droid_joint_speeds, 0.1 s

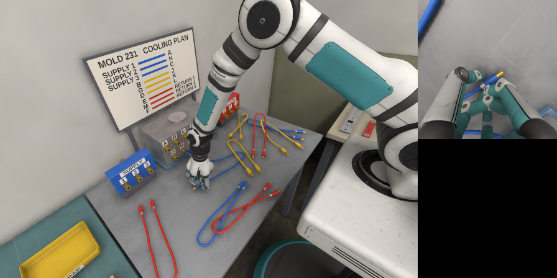R joints -14 50 105 17 22 12, 559 150 16, 4 12 -99, 97 -25 1, 28, tips 0 -22 147, -13 4 120, 13 18 147, -12 17 146, 20 7 92. Torso joints 774. Base. Camera 140 459 678, 57 -53 -63, -73 -68 -9

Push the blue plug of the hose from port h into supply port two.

[0.00, 0.00, 0.00, 0.00, 0.00, 0.00, 0.89, 0.000, 0.050, 0.000, 0.000, 0.000, 0.000, -0.021, -0.030, 0.000, 0.025, -0.033, -0.002, 0.000, 0.000, 0.000, 0.000, 0.000, 0.000, 0.00]
